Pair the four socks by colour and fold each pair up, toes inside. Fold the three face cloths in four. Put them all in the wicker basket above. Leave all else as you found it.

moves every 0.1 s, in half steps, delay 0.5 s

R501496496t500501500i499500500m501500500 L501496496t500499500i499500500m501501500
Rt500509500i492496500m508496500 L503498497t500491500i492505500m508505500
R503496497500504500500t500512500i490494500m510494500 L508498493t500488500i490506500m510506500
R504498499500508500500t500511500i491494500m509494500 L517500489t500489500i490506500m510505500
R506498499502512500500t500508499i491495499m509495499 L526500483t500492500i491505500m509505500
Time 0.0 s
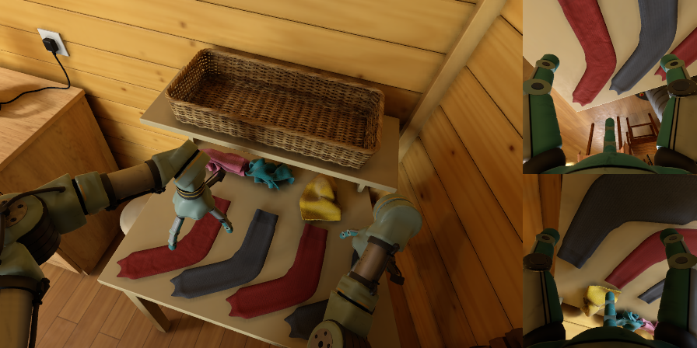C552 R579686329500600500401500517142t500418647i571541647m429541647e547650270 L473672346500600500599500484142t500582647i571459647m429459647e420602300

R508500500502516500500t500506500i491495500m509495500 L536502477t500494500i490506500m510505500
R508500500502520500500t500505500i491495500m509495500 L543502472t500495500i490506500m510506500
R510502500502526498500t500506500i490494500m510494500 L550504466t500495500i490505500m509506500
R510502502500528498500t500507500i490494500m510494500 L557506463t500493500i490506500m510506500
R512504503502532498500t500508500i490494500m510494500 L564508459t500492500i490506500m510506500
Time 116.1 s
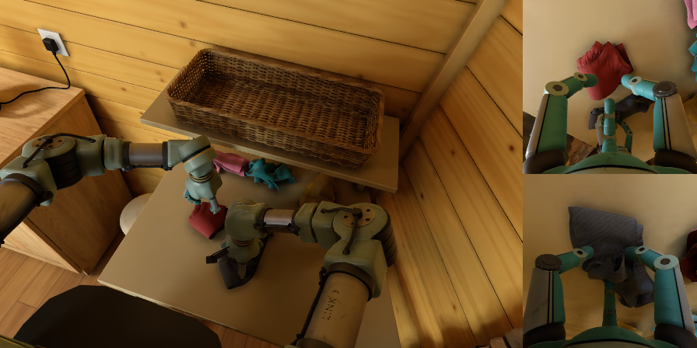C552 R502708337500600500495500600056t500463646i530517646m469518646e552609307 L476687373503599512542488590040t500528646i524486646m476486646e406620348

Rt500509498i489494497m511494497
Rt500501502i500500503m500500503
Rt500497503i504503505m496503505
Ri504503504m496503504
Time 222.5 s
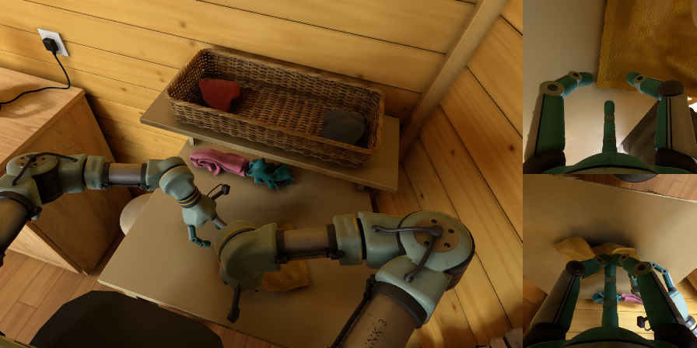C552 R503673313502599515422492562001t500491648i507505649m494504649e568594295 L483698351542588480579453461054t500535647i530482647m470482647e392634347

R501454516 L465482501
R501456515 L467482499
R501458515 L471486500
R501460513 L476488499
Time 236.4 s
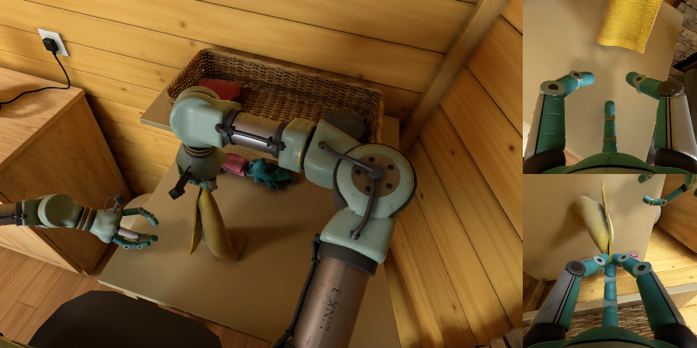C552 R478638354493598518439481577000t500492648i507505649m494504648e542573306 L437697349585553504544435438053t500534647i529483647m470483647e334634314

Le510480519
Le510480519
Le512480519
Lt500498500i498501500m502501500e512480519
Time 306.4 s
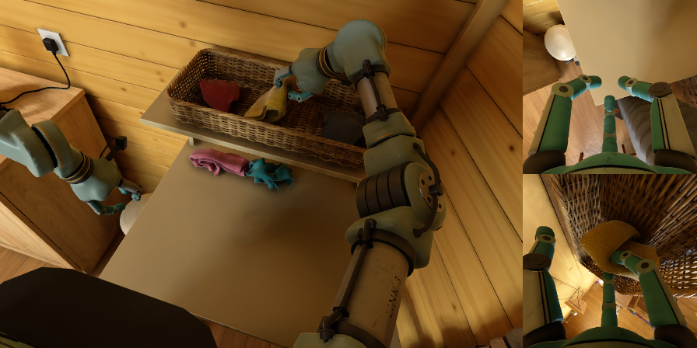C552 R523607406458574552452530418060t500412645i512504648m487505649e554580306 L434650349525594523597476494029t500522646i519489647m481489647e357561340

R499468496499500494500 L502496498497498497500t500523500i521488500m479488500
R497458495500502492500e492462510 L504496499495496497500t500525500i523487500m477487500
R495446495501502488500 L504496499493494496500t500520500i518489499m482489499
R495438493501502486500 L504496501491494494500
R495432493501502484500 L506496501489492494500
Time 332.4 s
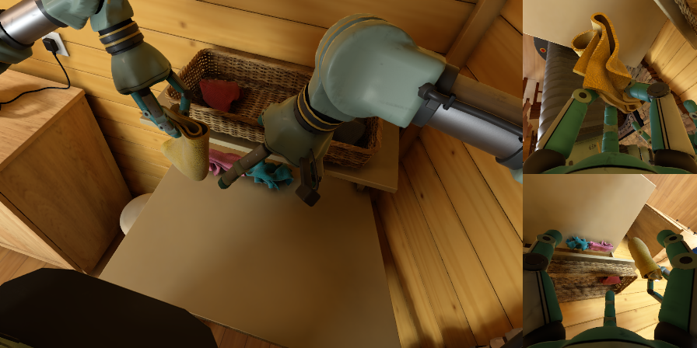C552 R510589330471592526413463533140t500422646i567539646m433539647e583541271 L468596353536590477574487566003t500519645i503498648m494499649e384574350

L500496502518514522500
L498496502517512518500
L498494500513510515500
L498496500512508513500
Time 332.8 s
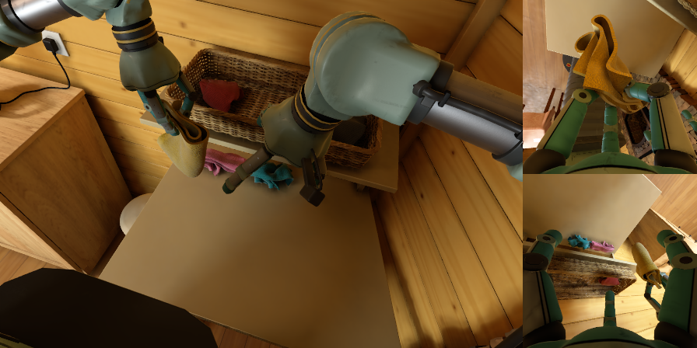C552 R511590330474593526410467528140t500422646i567539646m433539647e582540272 L467596355518597487582492557003t500519645i503498648m494499649e391564351

L498496500508506510500
hold
L498498498503502503500
hold
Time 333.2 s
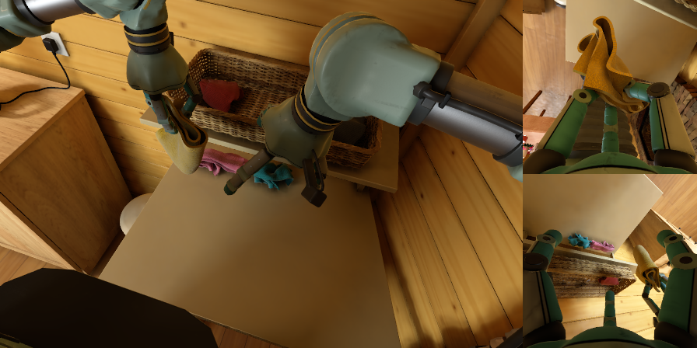C552 R511590329475593526409468527140t500422646i567539646m433539647e582540272 L467596356506600496586497550003t500519645i503498648m494499649e397558351

hold
hold
hold
hold
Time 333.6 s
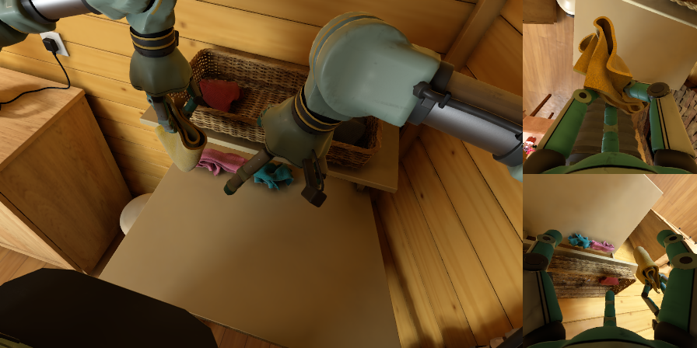C552 R511590329475593526409468527140t500422646i567539646m433539647e582540272 L467596356500600500588500548003t500519645i503498648m494499649e399555351

hold
L498488498500500498500
L502476500501500496500
L505456503504498493500
L511444506504498489500
L516434510507496485500
L520432512508494483500
L521438515510494484500
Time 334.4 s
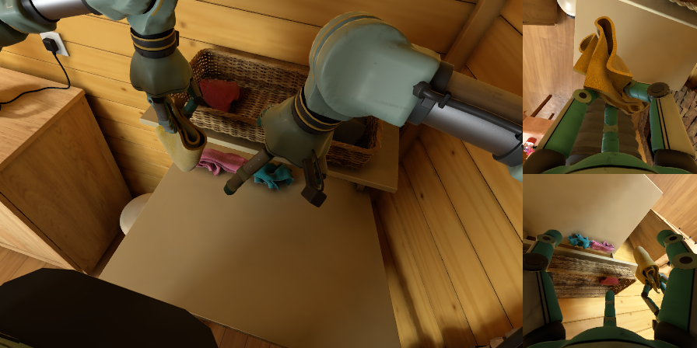C552 R511590329475593526409468527140t500422646i567539646m433539647e582540272 L467596356500600501588500547003t500519645i503498648m494499649e399555351

L523450515510494482500
L528466520508494481500
L535480526507494479500
L543488536507494477500
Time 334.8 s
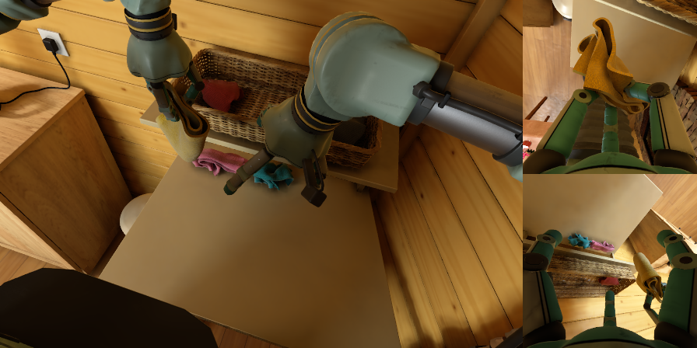C552 R511590329475593526409468527140t500422646i567539646m433539647e582540272 L469588357505600503587494549003t500519645i503498648m494499649e399551350

L552490544507494475500
L560492552508494473500e547554508
L567492558508492471500e552558507
L575494561509492469500e558562504
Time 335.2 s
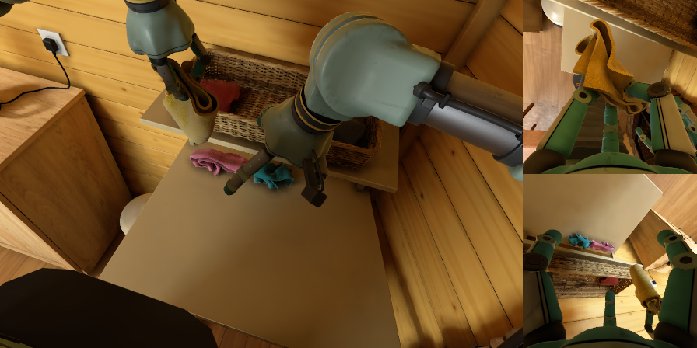C552 R511590329475593526409468527140t500422646i567539646m433539647e582540272 L474579360515598509584483551003t500519645i503499648m494499649e400548349

L576492564509492467500e561558501
L578494566509492467500e568560496
L576496565509492469500e569556492
L574496565509492469500e565548492
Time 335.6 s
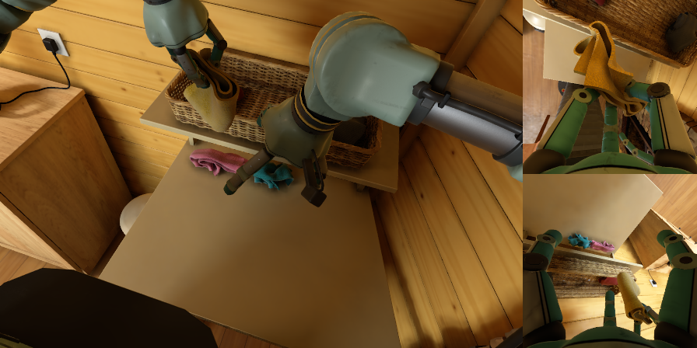C552 R511590330475593526409468527140t500422646i567539646m433539647e582540272 L482578368528595513579470553003t500519645i504499648m495500649e405554350

L571494560509492469500e557534490
L566496555508492471500
L559502550508492473500
L554512544510494473500
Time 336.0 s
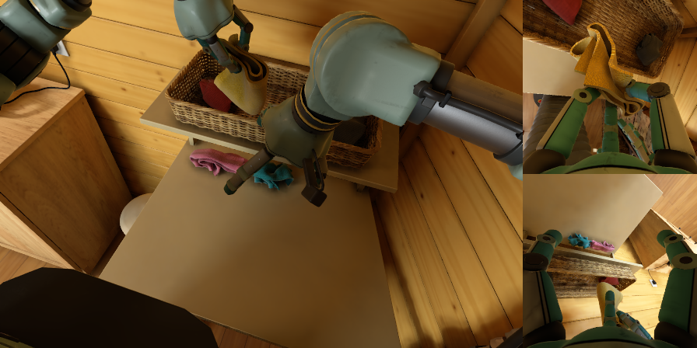C552 R511590329475593526409468527140t500422646i567539646m433539647e582540272 L496577379543589518570455555003t500520646i504499648m495500649e414563351

L549528539512496474500
L545552536512498474500
L544574534511500476500
L540586533511500478500
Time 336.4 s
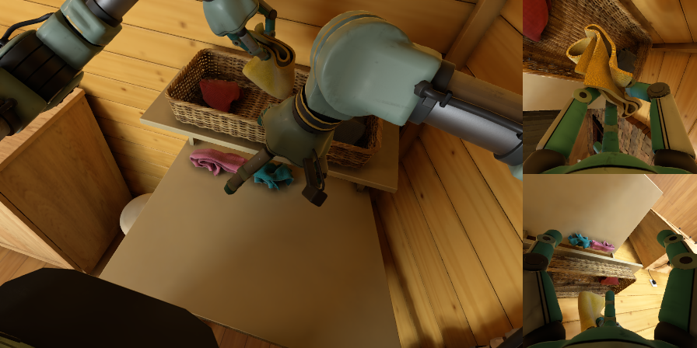C552 R511590330475593526409468527140t500422646i567539646m433539647e582540272 L509576390556580523559442556003t500520646i504500648m495500648e424569349

L535590528511500480500
L526576520508500483500
L518558512505500487500t500467478
L509532506
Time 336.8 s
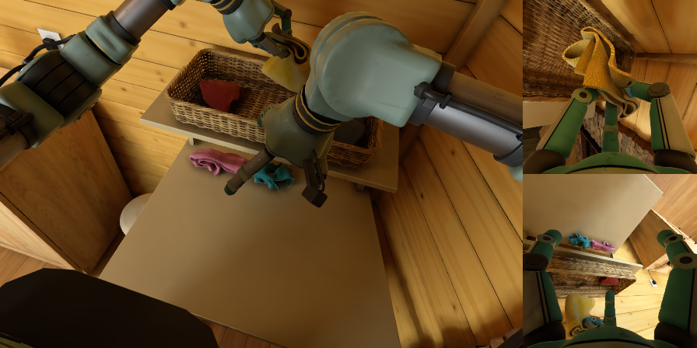C552 R512590329475593526409468527140t500422646i567539646m433539647e582540272 L518580397566570528549432554003t500520646i504500648m495500648e428576348

hold
hold
hold
hold
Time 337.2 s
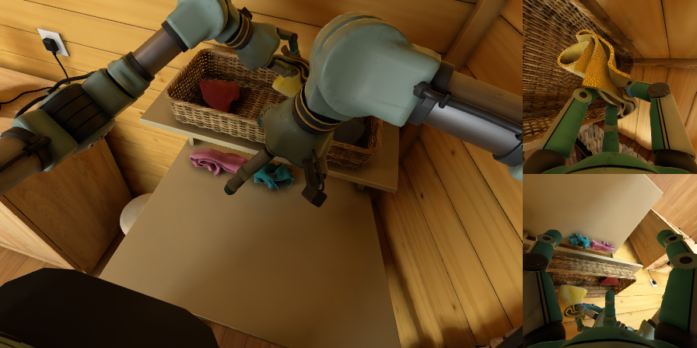C552 R511590330475593526409468527140t500422646i567539646m433539647e582540272 L525595403573560532541424551003t500520646i504500648m495500648e430589345

hold
L495496497
hold
L493496496
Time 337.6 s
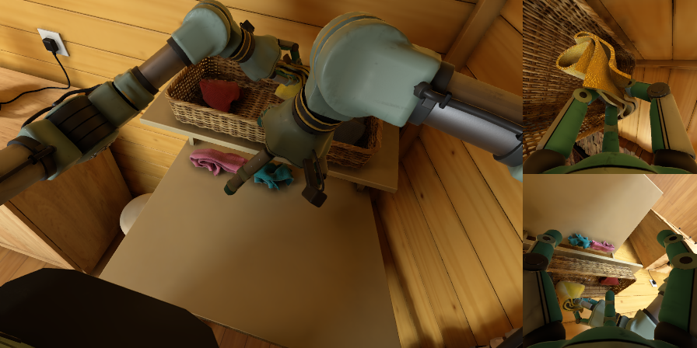C552 R511590329475593526409468527140t500422646i567539646m433539647e582540272 L527599404575558532538422550003t500520646i504500648m495500648e431592344

hold
L495496497
hold
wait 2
L499498504500498500500
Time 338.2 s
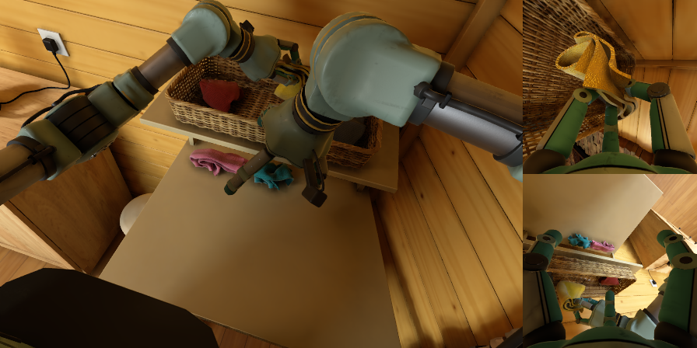C552 R511590329475593526409468527140t500422646i567539646m433539647e582540272 L526599404575558532538422550003t500520646i504500648m495500648e431592344

L502500511500496502500
L506504522497494503500
L508508528494494507500
L510512529492492509500
L508514522492492509500
L502520511490492506500
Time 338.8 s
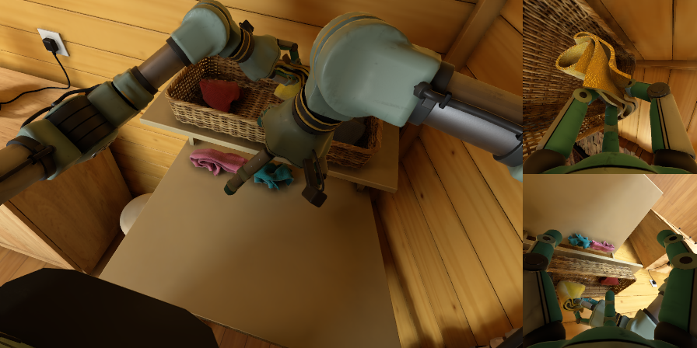C552 R511590329475593526409468527140t500422646i567539646m433539647e582540272 L526599404575558532538422550003t500520646i504500648m495500648e431592344

L495524503491494504500
L492528498489496502500
L488532497489496502500
L486534497489496502500
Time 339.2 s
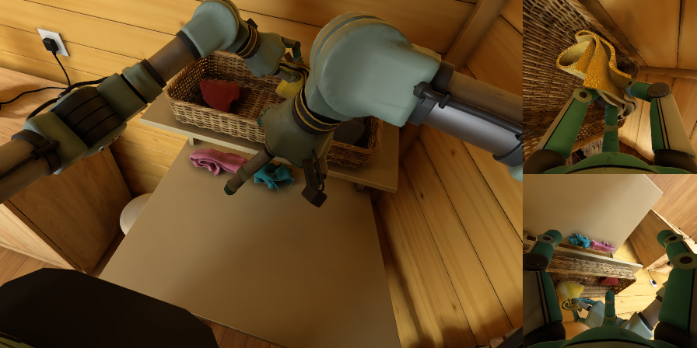C552 R511590329475593526409468527140t500422646i567539646m433539647e582540272 L528601409571562533540426554003t500520646i504500648m495500648e436587343

L487532495489496502500
L487528493489496502500
L486524489489496504500
L483522484489498506500
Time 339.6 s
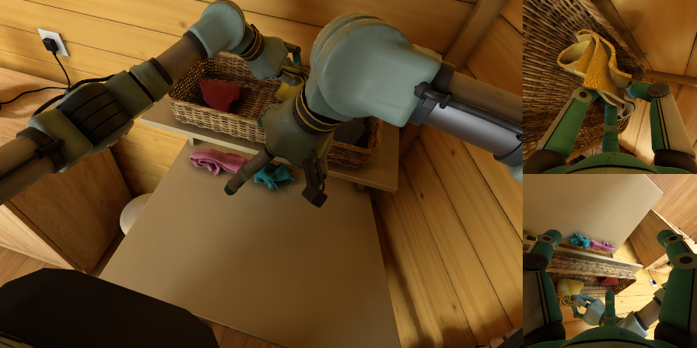C552 R511590329475593526409468527140t500422646i567539646m433539647e582540272 L529606411568566531540430559003t500520646i504500648m495500648e440584342

L482520480489498506500
L478520477487498505500
L479518473487498505500
L477516473486498507500
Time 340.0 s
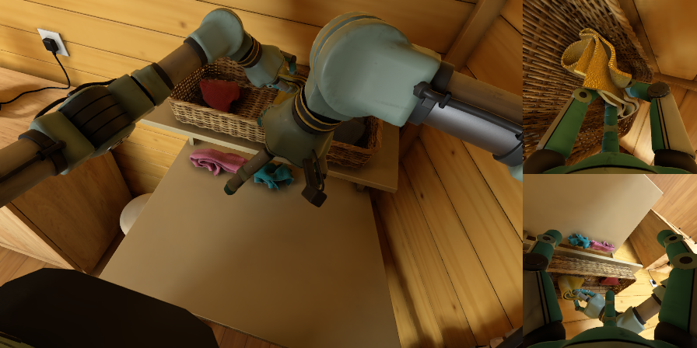C552 R511590329475593526409468527140t500422646i567539646m433539647e582540272 L527612411567569529539435565003t500520646i504500648m495500648e440585342

L479516473484498509500
L479518475483498511500
L479520475483496513500
L479518475482496517500
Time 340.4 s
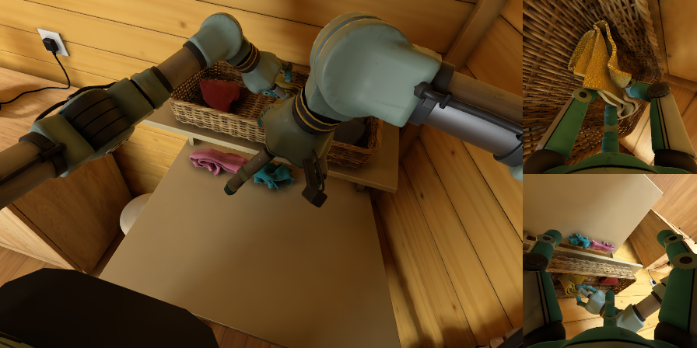C552 R511590329475593526409468527140t500422646i567539646m433539647e582540272 L525616408564573525541441569003t500520646i504500648m495500648e440587342

L479518475482496519500
L478516477482496519500
L478516477484498517500
L482512480487498514500t500468479
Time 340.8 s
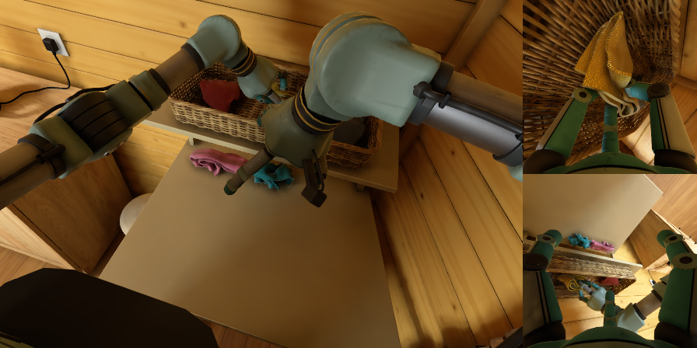C552 R511590329475593526409468527140t500422646i567539646m433539647e582540272 L522620404560578519542449575003t500520646i504500648m495500648e439588342

L485508484490498510500
L488502489494498507500
hold
hold
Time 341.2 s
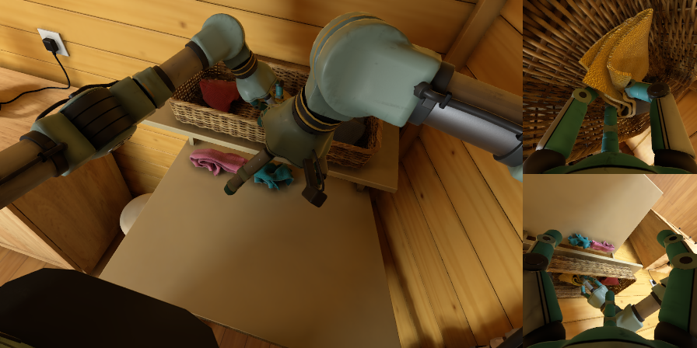C552 R511590329475593526409468527140t500422646i567539646m433539647e582540272 L519623401552585512545461580003t500519645i505499648m496499648e441585342

hold
hold
hold
L493496492
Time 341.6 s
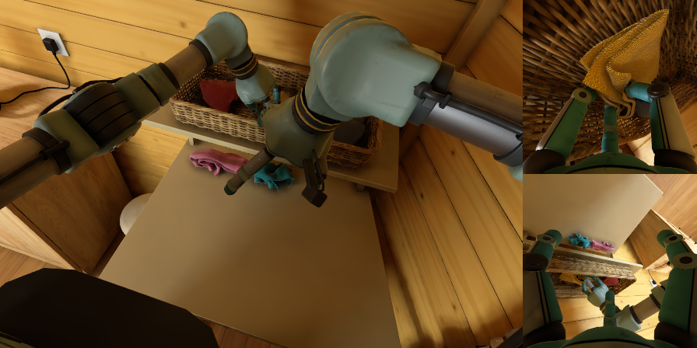C552 R511590329475593526409468527140t500422646i567539646m433539647e582540272 L517625399547588507547469583003t500519645i505499648m496499648e444582341

L494496490
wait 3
L493498494i458522453m542523453
Lt500476486i468517468m532517468
Lt500491496i493502490m507503490
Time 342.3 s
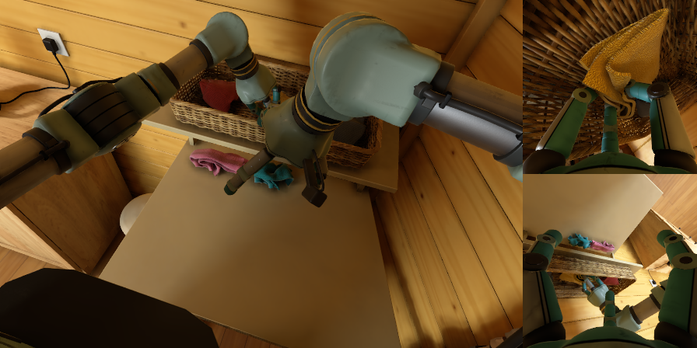C552 R511590329475593526409468527140t500422646i567539646m433539647e582540272 L517625399546588507547469583003t500519645i505499648m496499648e444583341

Lt500502501i512491498m487491498
Lt500505502i516491499m484491499
Lt500506502i517492500m482492500
Lt500504501i514494500m486494500
Lt500501500i504498500m496498500
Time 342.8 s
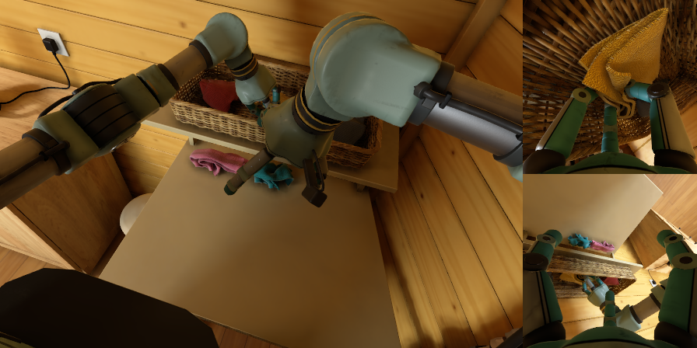C552 R511590329475593526409468527140t500422646i567539646m433539647e582540272 L517626398546588507547469583003t500519645i505498648m495498648e443583341

Lt500498499i499501500m501501500
L495498495t500490496i487507496m513508496
L493500494t500481491i476514488m524514488
Lt500477488i472516482m528516482
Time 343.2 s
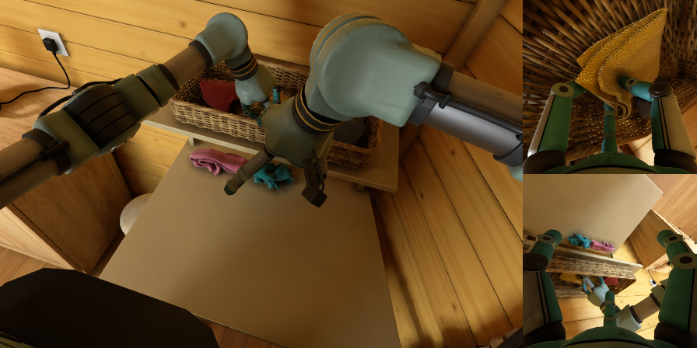C552 R511590329475593526409468527140t500422646i567539646m433539647e582540272 L517626398546588507547469583031t500523647i520488646m480488646e443583341

L491500494t500486493i483510490m517510489
L489498496t500492497i491505496m509505495
L484496497t500496499i496503499m505503498
L480492500500500502500t500498500i498501500m502501499
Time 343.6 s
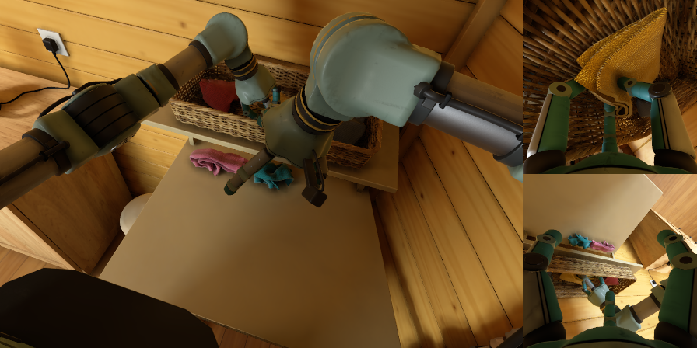C552 R511590329475593526409468527140t500422646i567539646m433539647e582540272 L517626399546588507547469583021t500518644i516491644m484491644e443583341

L475490501t500499501i500500501m500500501
L471488502499500504500t500500501i501500501m499500501
L469486501499500504500i501499501m499500501
L471484502
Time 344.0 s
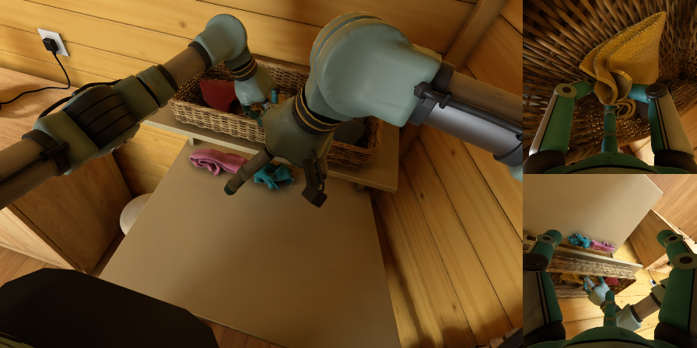C552 R511590329475593526409468527140t500422646i567539646m433539647e582540272 L516626399546588507547469583012t500514643i512493642m488493643e443584341

L473480502500500502500t500500501i501500501m499500501
L475476501i501500501m498500501
L475470501
L478462499
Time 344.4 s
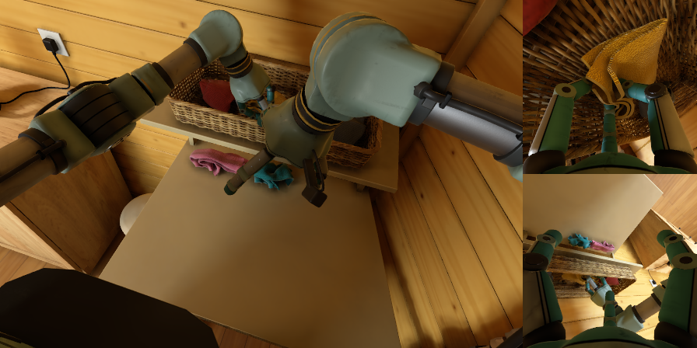C552 R511590329475593526409468527140t500422646i567539646m433539647e582540272 L513625400545589507547470583017t500516645i514492645m486491645e441584342

L480454500
L482446498
L484440497
L489434494502500502500
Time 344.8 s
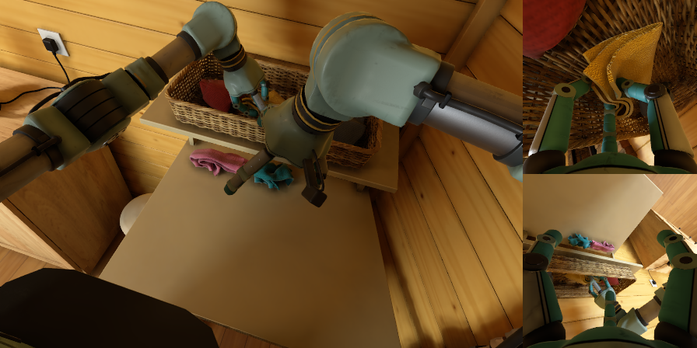C552 R511590329475593526409468527140t500422646i567539646m433539647e582540272 L509622401543590507548471583020t500517647i516490646m485491646e439583343

L491428492503498505500
L494420489504498509500
L495414485506498511500
L496414483507498514500
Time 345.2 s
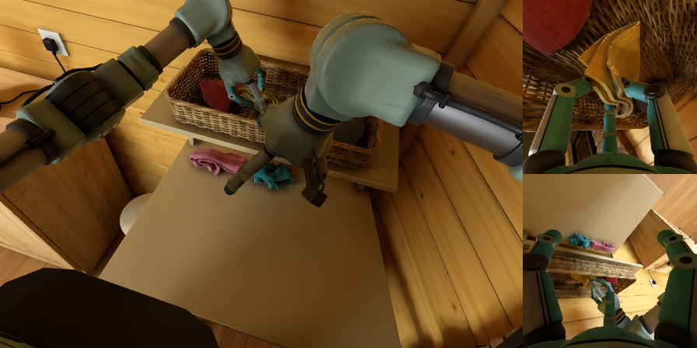C552 R511590329475593526409468527140t500422646i567539646m433539647e582540272 L507615401544590507548471583020t500517647i516490646m484491646e437580344

L498418481509498514500
L495432485507498514500
L495448487506498510500
hold
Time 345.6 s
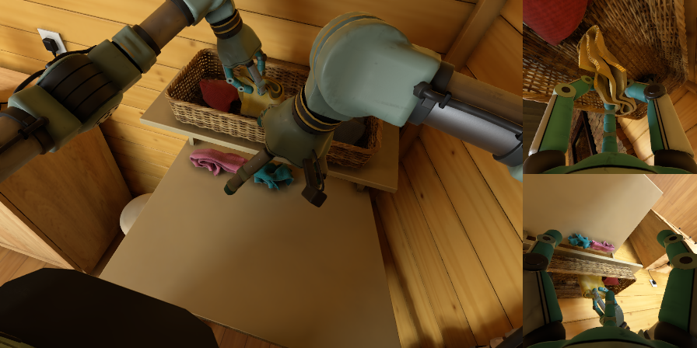C552 R511590329475593526409468527140t500422646i567539646m433539647e582540272 L506604401541591509548471583020t500517647i516490646m484491646e438574345

L493486492502500502500
hold
hold
hold
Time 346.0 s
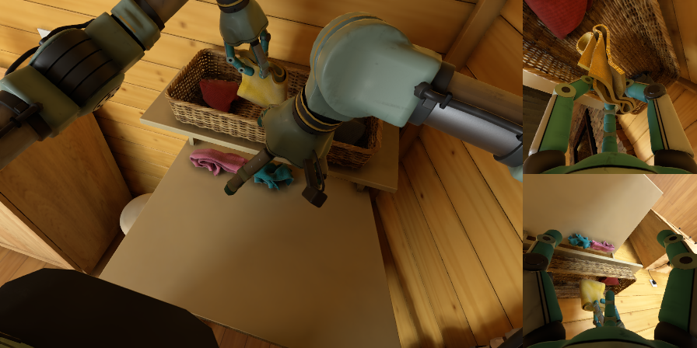C552 R512590329475593526409468527140t500422646i567539646m433539647e582540272 L506591399533593513549471582020t500517647i516490646m484491646e442563343

hold
hold
hold
hold
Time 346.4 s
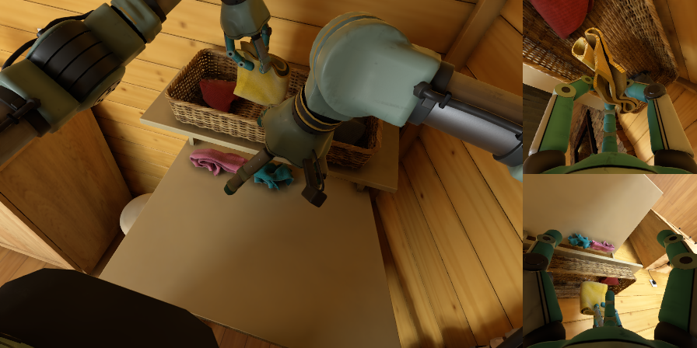C552 R511590330475593526409468527140t500422646i567539646m433539647e582540272 L506589399531594514550471582020t500517647i516490646m484491646e443560342

hold
hold
hold
hold
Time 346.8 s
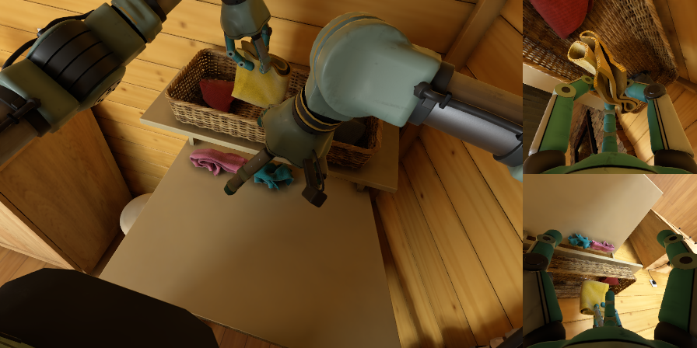C552 R511590329475593526409468527140t500422646i567539646m433539647e582540272 L506589399531594514550471582020t500517647i516490646m484491646e443560342

hold
hold
hold
hold
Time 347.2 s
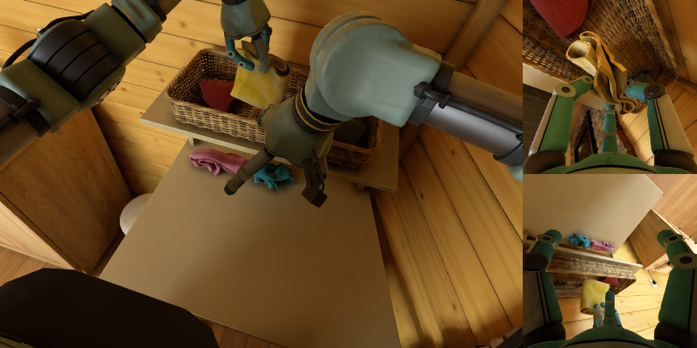C552 R511590329475593526409468527140t500422646i567539646m433539647e582540272 L506589399531594514550471582020t500517647i516490646m484491646e443560342

hold
hold
hold
hold
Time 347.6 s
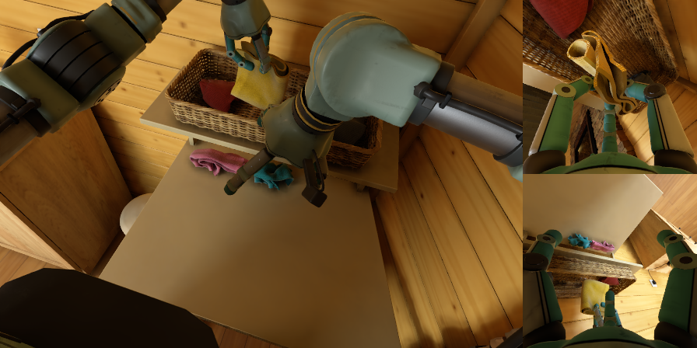C552 R511590329475593526409468527140t500422646i567539646m433539647e582540272 L506589399531594514550471582020t500517647i516490646m484491646e443560342

hold
hold
hold
hold
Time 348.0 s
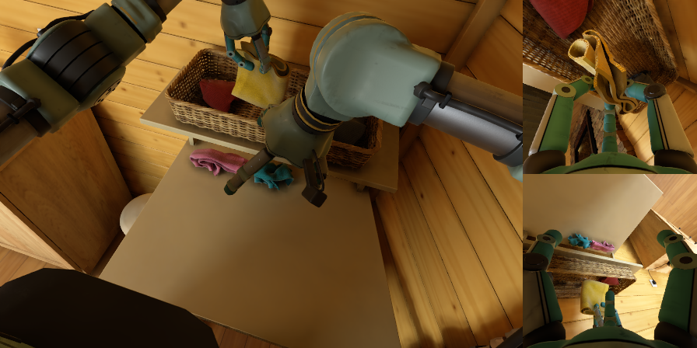C552 R511590329475593526409468527140t500422646i567539646m433539647e582540272 L506589399531594514550471582020t500517647i516490646m484491646e443560342

hold
hold
hold
hold
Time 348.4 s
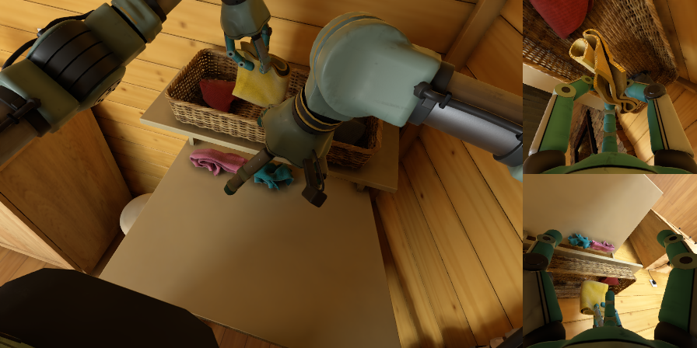C552 R511590329475593526409468527140t500422646i567539646m433539647e582540272 L506589399531594514550471582020t500517647i516490646m484491646e443560342

hold
hold
hold
hold
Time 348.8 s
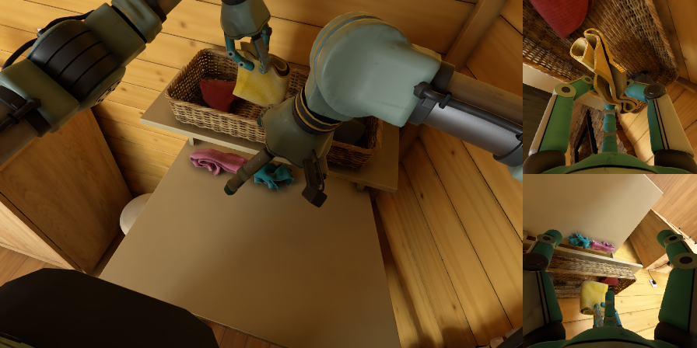C552 R511590329475593526409468527140t500422646i567539646m433539647e582540272 L506589399531594514550471582020t500517647i516490646m484491646e443560342

hold
hold
hold
hold
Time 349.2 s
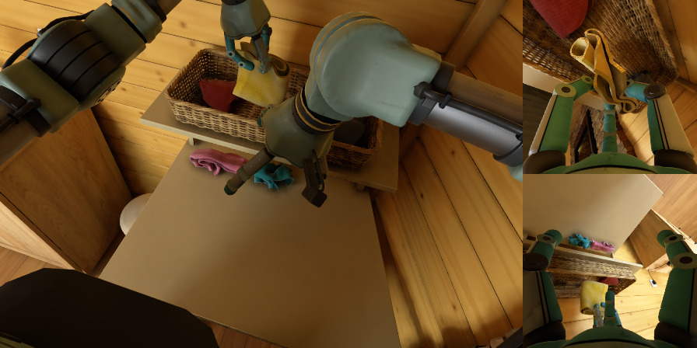C552 R511590329475593526409468527140t500422646i567539646m433539647e582540272 L506589399531594514550471582020t500517647i516490646m484491646e443560342

hold
L497496495t500491496i490506495m510506495
L499498496t500480489i476514485m524514485
L502496498t500470480i466520471m534520471
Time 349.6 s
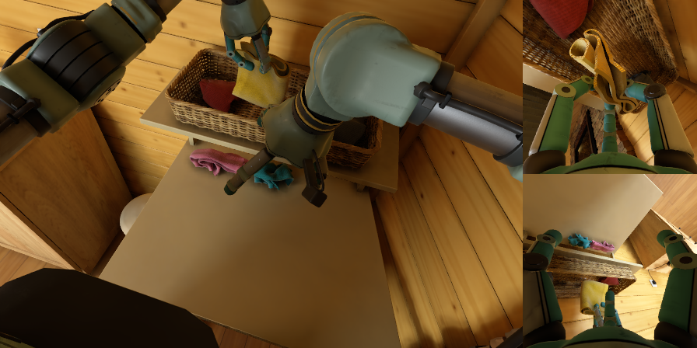C552 R511590329475593526409468527140t500422646i567539646m433539647e582540272 L506589399531594514550471582020t500517647i516490646m484491646e443560342

L504498499t500470479i466521468m534521468
L508496500
L510500500503500497500
L516500503506502493500e532468474
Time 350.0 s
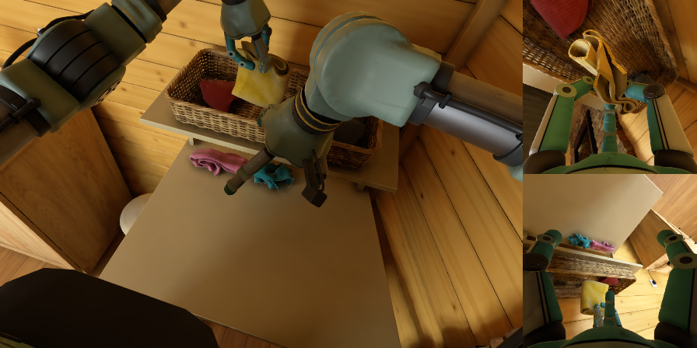C552 R511590329475593526409468527140t500422646i567539646m433539647e582540272 L506589399531594514550472582014t500514645i513492645m487492645e443559341

L525508507511504488500e505510495
L534514512516506481500
L542522515522510474500i467520469
L547526518526512467500
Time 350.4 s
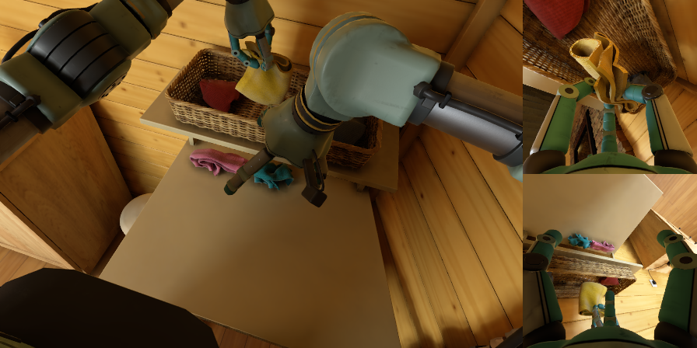C552 R511590330475593526409468527140t500422646i567539646m433539647e582540272 L508589400532594513550472582008t500511644i511493644m490493644e447555339

L551530521526514463500
L551532519528512463500
L545532518526512467500
L536532512523510470500
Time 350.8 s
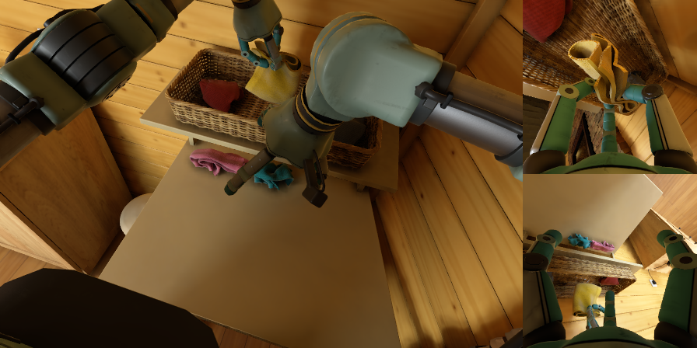C552 R512590329475593526409468527140t500422646i567539646m433539647e582540272 L514590403538590519549463579008t500511644i510493644m490493644e449554337

L521532509515508479500
L509534504509504486500
L500536502502502492500
L494538499497500495500
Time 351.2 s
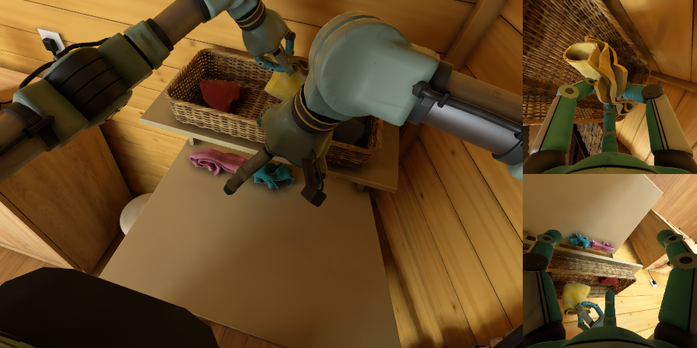C552 R511590330475593526409468527140t500422646i567539646m433539647e582540272 L523596408557578528545443568008t500511644i510493643m490493644e443569342

L490542498
L490540498497498497500
L488540497494498499500
L489534496494498499500
